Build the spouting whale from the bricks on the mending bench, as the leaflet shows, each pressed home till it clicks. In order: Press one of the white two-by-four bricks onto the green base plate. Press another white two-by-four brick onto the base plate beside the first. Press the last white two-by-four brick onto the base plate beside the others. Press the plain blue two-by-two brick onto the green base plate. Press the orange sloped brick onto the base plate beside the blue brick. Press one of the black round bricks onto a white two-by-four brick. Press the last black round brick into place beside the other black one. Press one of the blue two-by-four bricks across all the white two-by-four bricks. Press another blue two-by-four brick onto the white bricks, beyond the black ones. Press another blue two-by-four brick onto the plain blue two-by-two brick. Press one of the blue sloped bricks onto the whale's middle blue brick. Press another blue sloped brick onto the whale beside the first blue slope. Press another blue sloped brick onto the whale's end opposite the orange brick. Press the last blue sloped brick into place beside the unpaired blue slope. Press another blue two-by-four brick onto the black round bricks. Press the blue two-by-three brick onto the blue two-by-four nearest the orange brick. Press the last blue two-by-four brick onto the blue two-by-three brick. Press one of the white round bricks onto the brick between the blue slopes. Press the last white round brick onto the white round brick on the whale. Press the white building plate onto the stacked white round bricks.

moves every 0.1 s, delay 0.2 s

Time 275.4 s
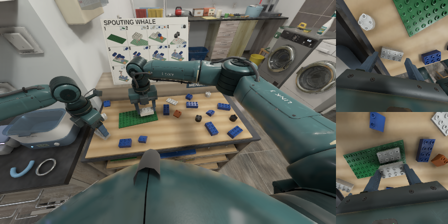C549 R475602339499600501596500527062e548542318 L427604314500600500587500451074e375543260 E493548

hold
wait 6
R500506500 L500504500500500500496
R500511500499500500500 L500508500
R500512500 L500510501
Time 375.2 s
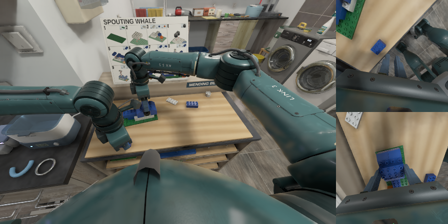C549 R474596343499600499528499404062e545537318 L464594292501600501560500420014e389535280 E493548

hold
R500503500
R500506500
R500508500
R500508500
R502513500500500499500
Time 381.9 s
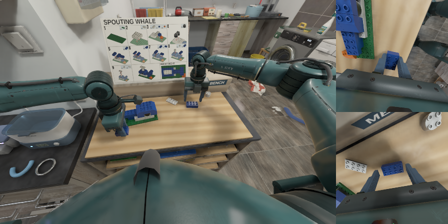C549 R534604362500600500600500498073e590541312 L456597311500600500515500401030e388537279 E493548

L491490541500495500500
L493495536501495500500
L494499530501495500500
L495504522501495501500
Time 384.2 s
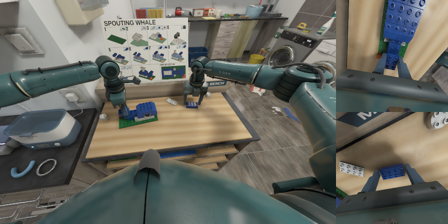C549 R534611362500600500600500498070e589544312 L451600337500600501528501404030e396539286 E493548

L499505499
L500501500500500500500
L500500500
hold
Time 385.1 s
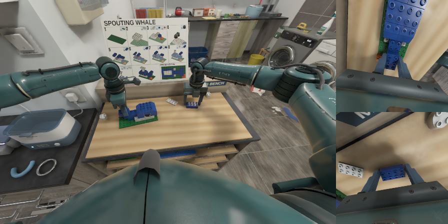C549 R534611362500600500600500498070e589544312 L451600337500600501528501404030e396539286 E493548

R500500500500500500490
R500499500500500500490 L500497500
R500494500500500500490 L500490500
R499488500500501500500 L499483499500499500500
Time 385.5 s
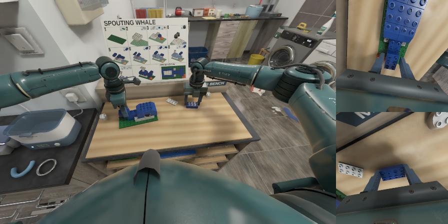C549 R534611362500600500600500498062e589544312 L451599337500600501528501404041e396538286 E493548

R492480498500506500500 L493482492500496500500
R482474495500511500500 L485485482500492500500
R468472490500515500500 L476490472500488500500
R457475487500517500500 L471495465500486500500e470494468
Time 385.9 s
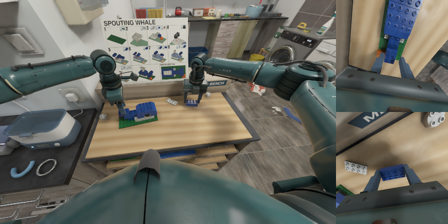C549 R532605361500600500600500492062e589542312 L449593334500600501532501405041e394536285 E493548

R452479486500518500500e471491510 L469500462499486500500
R450482485500519501500e467489509 L468503461499486500500e470502461
R449484485500519501500 L468504462500486500500e472506458
R448489484500519500500 L468507461500485500500e475507455
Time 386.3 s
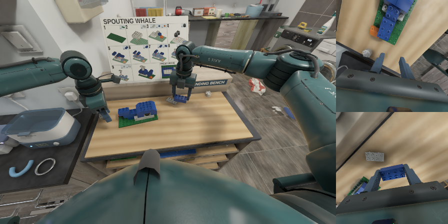C549 R512594355500600500594500465062e576536317 L436591318500600501552501414041e380534268 E493548

R448489485500519500500 L471505465500486500500e479501455
R449491484500519500500 L473507467499486500500
R449491485500519501500 L478505474499486500500
R448492485500519501500 L483504479499486500500
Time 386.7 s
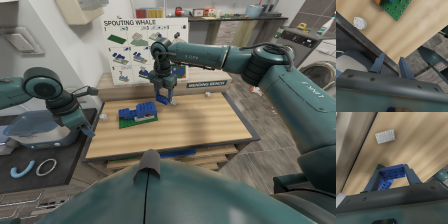C549 R493590349500600500582500443062e564534319 L425593304500600501566501425041e372535254 E493548

R448495484500519500500 L489503486500489500500
R448496484500518500500 L493502492500492500500
R451498486501518501500 L497501497
R455499487501519501500 L499500499
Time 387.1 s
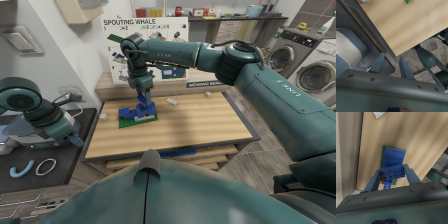C549 R469586342500600499561499421062e539532317 L418595296500600501579500439041e368537240 E493548

R463502489500519500500
R470504491500518500500
R479507494500515500500
R487509496500510501500
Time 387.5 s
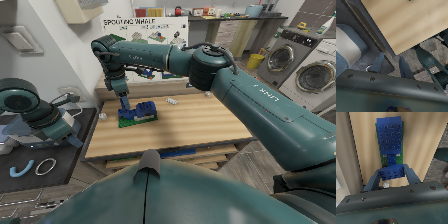C549 R452587337500600499537499407062e523533310 L418595296500600501580500440041e368537240 E493548

R494510498500505501500 L500500500500499500500
R498509500
R500507500 L500500500
R500505500
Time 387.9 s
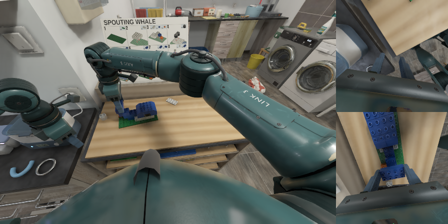C549 R449591336499600500528500404062e519535308 L418595296500600501581500441041e368537239 E493548

hold
hold
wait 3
R501502500
R501504500
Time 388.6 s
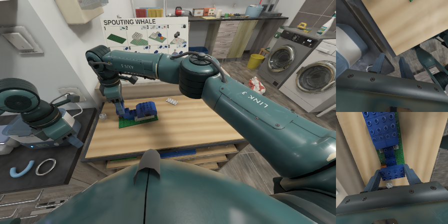C549 R449592336499600500528500404062e519536308 L418595296500600501581500441041e368537240 E493548

R500506500
R500506500
R500508500500500499500
R501510500
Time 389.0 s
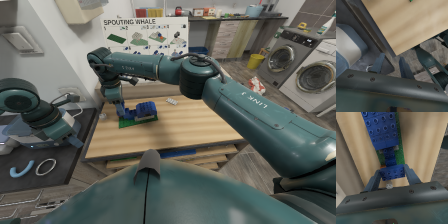C549 R449594336499600500528500404062e519537309 L418595296500600501581500441041e368537240 E493548

R501510500
R501507500
R501504500
R500501500500500500500
hold
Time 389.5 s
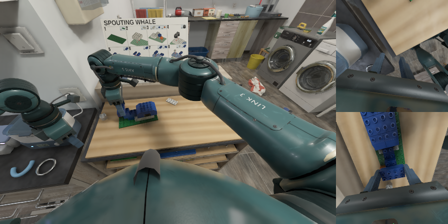C549 R449595336500600500528500404062e519537309 L418595296500600501581500441041e368537240 E493548

R500500500
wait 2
R500500500500500500510
R500499500500500500508 L500500501
L500500503
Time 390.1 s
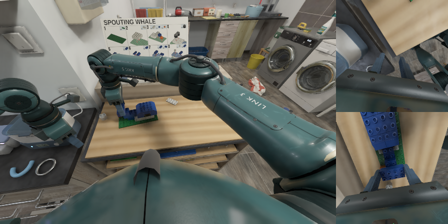C549 R449595336500600500528500404062e519537308 L418595296500600501581500441041e368537240 E493548

R500497500 L500500505
R500491500 L501500510
R502484501 L501499515
R513482505500497500500 L501499517
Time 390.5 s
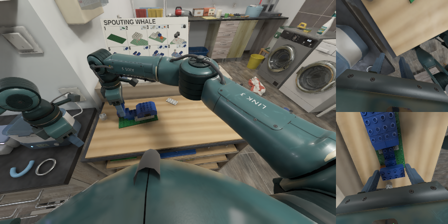C549 R449594336500600500528500404070e519537308 L418595297500600501580500441041e368536240 E493548

R526486510500493500500 L500499517
R540491516500490500500 L501500517
R548495519500488500500 L501500518
R552498521500488500500 L501500517
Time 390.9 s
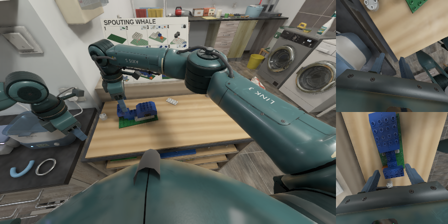C549 R456587339500600500535500406070e529533313 L418594304500600500581500441041e370536248 E493548

R552499521500488500500 L500500517
R551501520500488500500 L500500517
R551502520500488500500 L501501517
R552503520499488499500 L501501517
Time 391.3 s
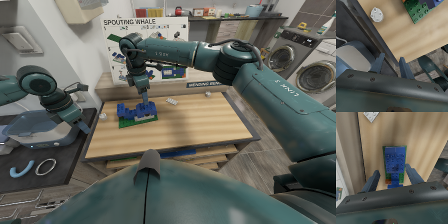C549 R475586346499600500549501413070e545532318 L418594311500600500581500441041e372536252 E493548

R552503520499488499500 L500501517
R552504520500488499500 L500501517
R551505520500488500500 L501502517e506497512
R552506520500488500500 L501502517
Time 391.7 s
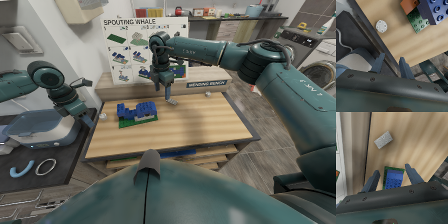C549 R497587355500600500564500423070e563533319 L418595318500600500581500441041e374537258 E493548

R552506520500488500500 L501502517
R552507520500488499500 L501503517
R552508520500487499500 L500504517
R551509520500487500500 L501505517
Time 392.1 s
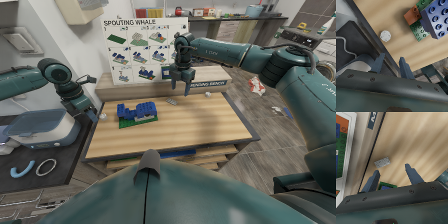C549 R521590365499600500577501437070e580535316 L419596326500600500580500441041e377537265 E493548

R550510519500488500500 L501505516
R550511519500488500500 L501507515
R549514519500488499500 L500509514
R544516517501488499500 L500510512
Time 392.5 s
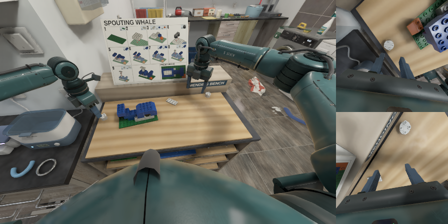C549 R542594373499600500588501452070e588538313 L419598333500600501581500441041e381538270 E493548

R537516514501488500500 L500510509500501500500
R525516510500490500500 L500509504
R514515506500493500500 L500507501
R505511503 L500506501
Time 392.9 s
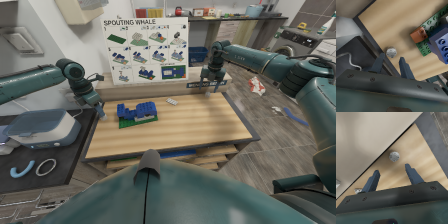C549 R560601380499600500595501467070e591541312 L419602338500600500580500440041e383540272 E493548

R502507501 L500504500
L500502500
hold
hold
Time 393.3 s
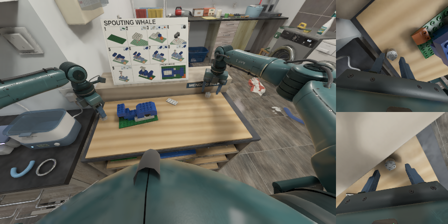C549 R562605381499600500596501472070e591542312 L419604338500600500580500440041e383540273 E493548

R500500500500499500500
hold
hold
R500501500500500500468
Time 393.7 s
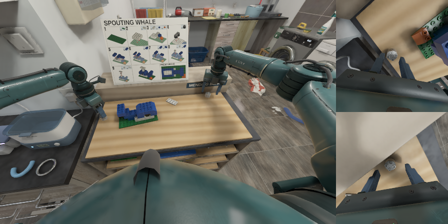C549 R562605381499600500596501472070e591542312 L419604338500600500580500440041e383540273 E493548

hold
R500502500
R499502501
R499502502
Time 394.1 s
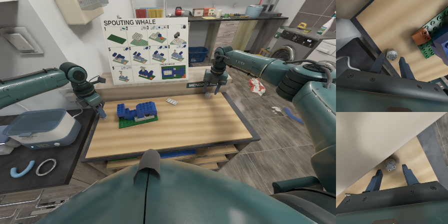C549 R562605381499600500596501472046e590543312 L419604338500600500580500440041e383540273 E493548

R500501503
R500501504
R499502504
R499502503
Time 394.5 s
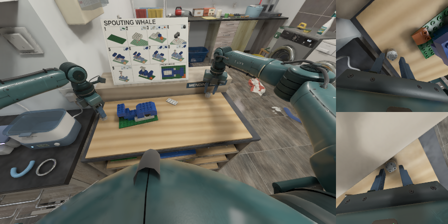C549 R562606382499600500596501473038e589543312 L419604338500600500580500440041e383540273 E493548

R500503501
R500507500
R500511500
R500511500
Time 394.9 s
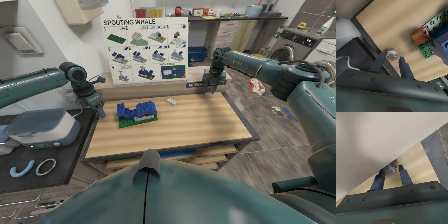C549 R562608383499600500596501472038e588544313 L419604338500600500580500440041e383540273 E493548

R500508500
hold
R500501500
hold
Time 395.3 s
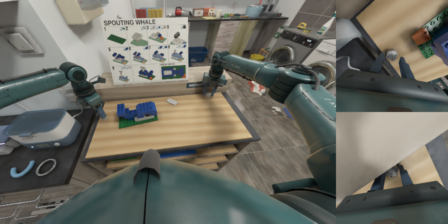C549 R562611383499600500596501472038e587545313 L419604338500600500580500440041e383540273 E493548

hold
hold
R500500500500500500462
hold
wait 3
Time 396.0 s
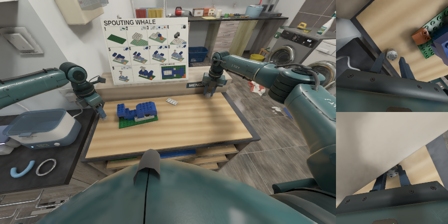C549 R562611383499600500596501472031e587545313 L419604338500600500580500440041e383540273 E493548

hold
R500497500
R500491500
R496483498
R489477495500499500500
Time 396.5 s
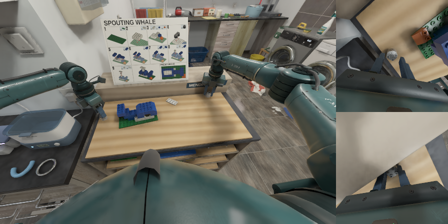C549 R562610383499600500596501472030e588545313 L419604338500600500580500440041e383540273 E493548

R478475490
R466475485500498500500
R458478482500497500500
R455482481
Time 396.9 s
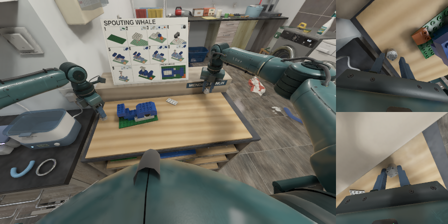C549 R553600379499600501597501474030e589540313 L419604338500600500580500440041e383540273 E493548

R453485480499498500500
R453487479499497500500
R453488479500497500500
R453490479500498500500e481492506 Le500501500
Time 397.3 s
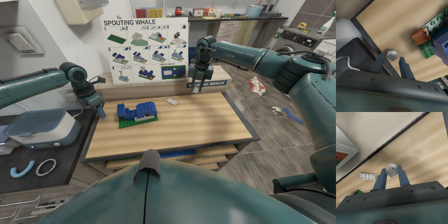C549 R536594372500600500597500477030e586538314 L419604338500600500580500440041e383540273 E493548

R453491479500498500500e477492507
R453492479500497500500e474494507
R453493479e473496506 Le500498501
R453494480499498501500
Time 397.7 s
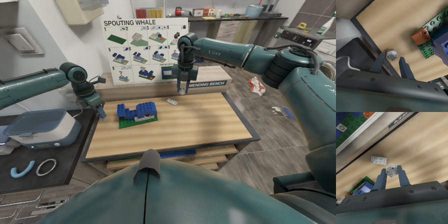C549 R517590362500600500598500481030e578535316 L419605338500600500580500440041e383541273 E493548

R452495479500497501500
R452497479500497500500
R453498479500498500500
R456499481500498501500
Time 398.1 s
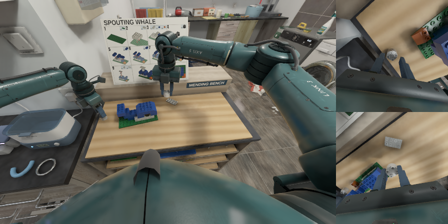C549 R497587353500600500599500484030e565533318 L419604338500600500580500440041e383540273 E493548

R462501483500497501500
R470504486500497500500
R477506490500498500500
R485508494
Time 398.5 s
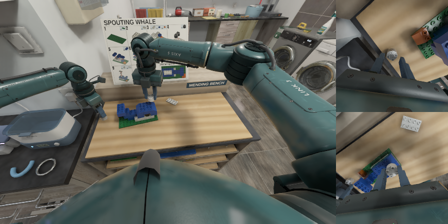C549 R480587345500600500599500488030e551533319 L419604338500600500580500440041e383540273 E493548

R492509497500499501500
R497509499
R499508499
R500506500
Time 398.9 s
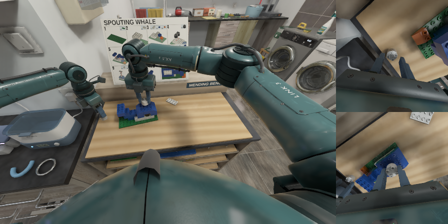C549 R474590343499600500599501490030e545535318 L419604338500600500580500440041e383540273 E493548

R500503500
hold
hold
R500500500500500499500
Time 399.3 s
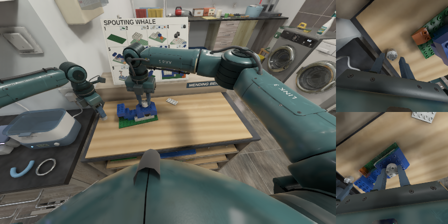C549 R474592343499600500599501490030e545536318 L419604338500600500580500440041e383540273 E493548

hold
hold
hold
R500502500 L500504500500500500497
R500504499 L500508500
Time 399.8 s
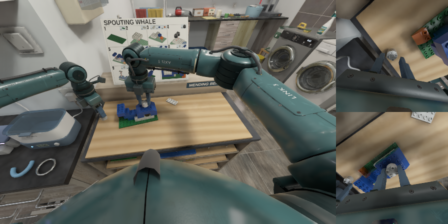C549 R474592343500600500599500490030e545536318 L419604338500600500580500440041e383540273 E493548

R500506499 L500512500
R501507500500501500500 L500513500
R502511500 L500511500
R502513500499500499500 L500507500
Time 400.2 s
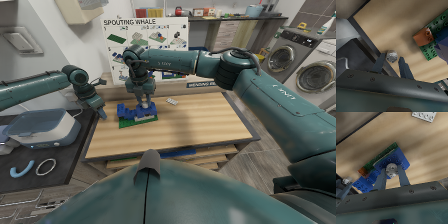C549 R474594343500600500599500490030e545536318 L419608338500600500580500440038e383541273 E493548

R503513500499500498500
R502511500
R501506500499500499500
R500502500 L500501501
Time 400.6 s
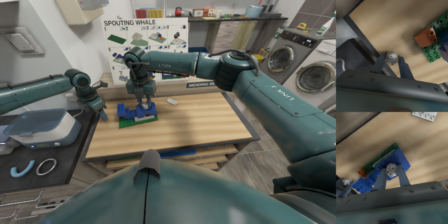C549 R474595343500600500599500489030e545537318 L419610338500600501580500440038e383543273 E493548

R500501500
hold
R500501500500500500500
hold
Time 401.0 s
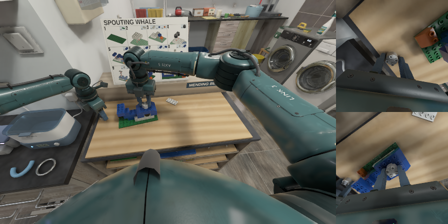C549 R474595343500600500599500489030e545537318 L419610338500600500580500440038e383543273 E493548

hold
R500500500500500500512 L500500500500500500462
hold
R500499500
R500497500 L500499500
R500490500 L500494500
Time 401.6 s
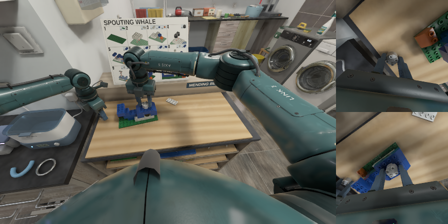C549 R474595343500600500599500489042e545537318 L419610338500600500580500440030e383543273 E493548

R501484501500501500500 L500490500
R503483503500506500500 L500491500
R507486505500512500500 L500495500
R513491510500518500500 L500495500
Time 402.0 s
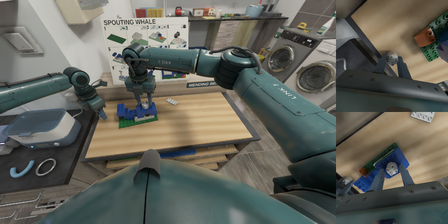C549 R474590343500600500599500488042e545534318 L419608338500600500580500440030e383541273 E493548

R519495515500524500500 L501492500
R521498517500530500500 L502486500500501500500
R522501517500534500500 L505481501500502500500e501490502
R522503517500536500500 L511475501500503500500e503488504
